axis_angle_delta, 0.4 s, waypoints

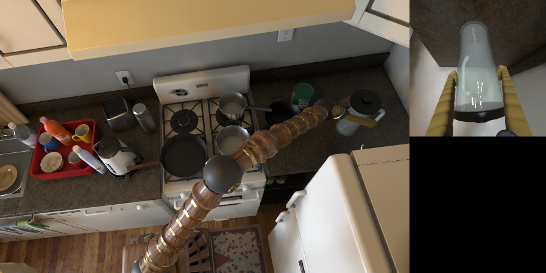R 619 -1101 156, 23 -77 -59, 95 31 -3, 133. Camera -27 -409 1356, 46 5 -89, -9 -99 -11

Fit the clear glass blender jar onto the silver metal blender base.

position: 0.0 0.0 -0.1; rotation: 0.84 0.54 -0.08 0.3; gripper: 14.0
